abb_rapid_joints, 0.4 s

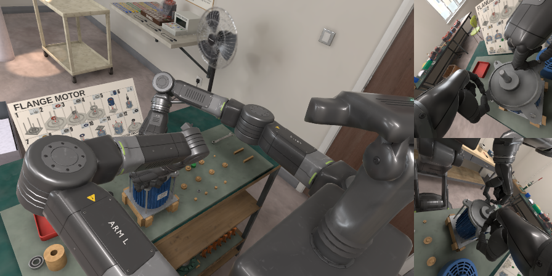R joints 88 7 -82 35 122 -101 -99, 533 -45 1044, -4 5 -100, -65 75 7, 0, tips 18 35 106, 19 55 108, 7 45 63, -10 42 56, -22 42 51. L joints 109 13 -107 108 77 -100 138, 431 54 1045, 1 -1 -100, -69 -72 -1, 0, tips 18 -35 107, 20 -55 108, 7 -45 62, -10 -43 56, -22 -42 51. Torso joints 349. Base. Camera -4 337 1664, 52 -59 -62, -64 -75 17
T_ROB_R: MoveAbsJ [88.5,7.3,-81.7,34.9,122.5,-100.9,-98.8], vmax, fine, tool0;
T_ROB_R: g_MoveTo 0.2;
T_ROB_R: Set_thumb [18.1,34.8,106.0];
T_ROB_R: Set_index [18.7,55.1,108.0];
T_ROB_R: Set_middle [6.7,45.1,62.8];
T_ROB_R: Set_ring [-9.8,42.3,55.9];
T_ROB_R: Set_little [-21.8,41.7,50.9];
T_ROB_L: MoveAbsJ [108.6,13.4,-107.2,108.0,77.4,-100.1,137.9], vmax, fine, tool0;
T_ROB_L: g_MoveTo 0.3;
T_ROB_L: Set_thumb [18.3,-34.9,106.7];
T_ROB_L: Set_index [20.5,-54.9,108.2];
T_ROB_L: Set_middle [6.5,-45.4,62.4];
T_ROB_L: Set_ring [-9.9,-42.9,56.3];
T_ROB_L: Set_little [-22.2,-42.1,51.0];
Set_torso [349.1];
Set_base [0.0,0.0,0.0];

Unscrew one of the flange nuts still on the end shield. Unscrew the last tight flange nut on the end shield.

T_ROB_R: MoveAbsJ [86.4,21.6,-80.9,60.4,119.5,-78.3,-67.6], vmax, fine, tool0;
T_ROB_R: g_MoveTo 3.5;
T_ROB_R: Set_thumb [18.4,32.1,106.1];
T_ROB_R: Set_index [18.7,57.6,108.0];
T_ROB_R: Set_middle [6.7,45.2,62.7];
T_ROB_R: Set_ring [-9.9,42.5,55.7];
T_ROB_R: Set_little [-21.4,41.5,51.3];
T_ROB_L: MoveAbsJ [109.8,20.5,-109.0,117.2,65.1,-87.8,117.3], vmax, fine, tool0;
T_ROB_L: g_MoveTo 3.6;
T_ROB_L: Set_thumb [18.1,-32.1,106.7];
T_ROB_L: Set_index [20.4,-57.5,108.1];
T_ROB_L: Set_middle [6.6,-45.4,62.3];
T_ROB_L: Set_ring [-10.0,-42.2,56.9];
T_ROB_L: Set_little [-21.9,-42.2,50.9];
Set_base [-0.1,0.0,0.0];
